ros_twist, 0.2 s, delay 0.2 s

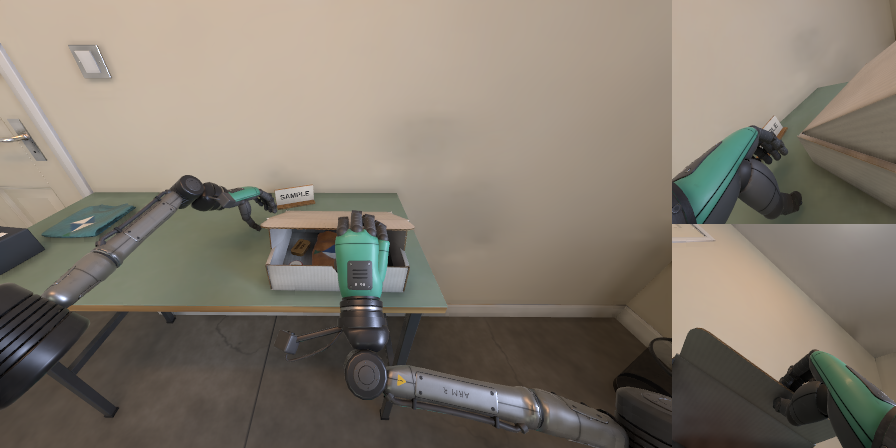R 540 -21 202, 99 -2 -10, 11 2 99, 0, tips 15 37 124, 21 51 124, 4 50 126, -13 50 122, -29 52 110. L 773 206 69, 22 -31 -93, -82 45 -35, 54, tips 15 -12 124, 21 -81 126, 4 -81 126, -13 -82 121, -28 -84 109. Base. Head 0 22. Camera 186 0 442, 83 0 -56, 0 -100 0

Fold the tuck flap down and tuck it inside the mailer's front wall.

right_twist: {linear: {x: 0.000, y: 0.000, z: 0.000}, angular: {x: 0.00, y: 0.00, z: 0.00}}
right_gripper: {position: 0.000}
right_thumb: {thumb_x: 0.000, thumb_y: 0.000, thumb_z: 0.000}
right_index: {index_x: 0.000, index_y: 0.000, index_z: 0.000}
right_middle: {middle_x: 0.000, middle_y: 0.000, middle_z: 0.000}
right_ring: {ring_x: 0.000, ring_y: 0.000, ring_z: 0.000}
right_little: {little_x: 0.000, little_y: 0.000, little_z: 0.000}
left_twist: {linear: {x: 0.005, y: -0.001, z: -0.001}, angular: {x: 0.00, y: 0.00, z: 0.00}}
left_gripper: {position: 0.054}
left_thumb: {thumb_x: 0.000, thumb_y: 0.000, thumb_z: 0.000}
left_index: {index_x: 0.000, index_y: 0.000, index_z: 0.000}
left_middle: {middle_x: 0.000, middle_y: 0.000, middle_z: 0.000}
left_ring: {ring_x: 0.000, ring_y: 0.000, ring_z: 0.000}
left_little: {little_x: 0.000, little_y: 0.000, little_z: 0.000}
cmd_vel: {linear: {x: 0.000, y: 0.000}, angular: {z: 0.00}}
head: {pan: 0.00, tilt: 0.00}
